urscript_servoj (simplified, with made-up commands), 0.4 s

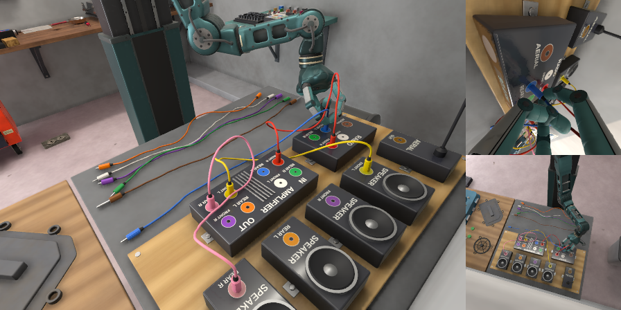R joints -39 13 88 -13 -95 67, 494 162 80, 71 -40 -58, 50 -30 81, 14, tips 0 29 105, 7 4 147, -7 4 147. Torso joints 748. Base. Camera 791 -367 436, -63 48 -61, 65 76 -8
servoj([-0.6802, 0.2191, 1.5377, -0.2262, -1.6529, 1.1760])
rq_move(232)
set_thumb([0.000, 0.029, 0.105])
set_index([0.007, 0.004, 0.147])
set_middle([-0.007, 0.004, 0.147])
set_torso([0.748])
set_base([0.000, 0.000, 0.0000])

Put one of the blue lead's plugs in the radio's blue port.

servoj([-0.6787, 0.2125, 1.5166, -0.2156, -1.6422, 1.1762])
rq_move(210)
set_thumb([0.000, 0.029, 0.104])
set_index([0.015, 0.009, 0.146])
set_middle([-0.015, 0.008, 0.146])
set_torso([0.747])
set_base([0.000, 0.000, 0.0003])
